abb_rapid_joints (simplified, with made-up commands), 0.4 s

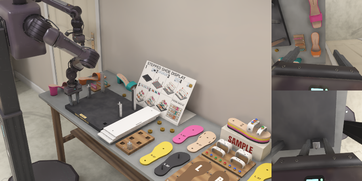R joints 52 14 -107 86 -60 -35 58, 298 -15 40, 0 -2 -100, -99 -17 0, 40. L joints 105 48 -125 97 -65 7 137, 492 279 269, 0 0 -100, 0 100 0, 110. Torso joints 928. Base. Camera -384 -1735 1106, 50 73 -48, 83 -56 1
T_ROB_R: MoveAbsJ [52.4,13.9,-107.5,85.6,-60.1,-34.9,58.4], v10, fine, tool0;
T_ROB_R: g_MoveTo 40.2;
T_ROB_L: MoveAbsJ [104.6,48.3,-125.0,96.7,-64.7,6.6,136.9], v10, fine, tool0;
T_ROB_L: g_MoveTo 110.0;
Set_torso [927.8];
Set_base [0.0,0.0,0.0];

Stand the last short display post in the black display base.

T_ROB_R: MoveAbsJ [56.5,22.0,-107.0,96.2,-62.7,-34.5,60.7], v150, fine, tool0;
T_ROB_R: g_MoveTo 44.2;
T_ROB_L: MoveAbsJ [104.6,48.2,-125.0,96.8,-64.7,6.6,137.1], v10, fine, tool0;
Set_base [0.0,-0.1,0.0];
